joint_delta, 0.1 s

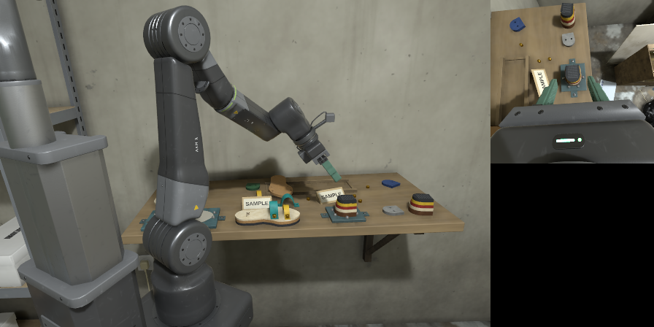R joints 13 15 107 -42 40 76, 476 -242 144, 29 -52 -81, -87 -49 0, 59. Torso joints 331. Base. Camera -356 -433 461, 82 48 -32, 49 -87 -6

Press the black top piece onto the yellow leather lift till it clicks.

done
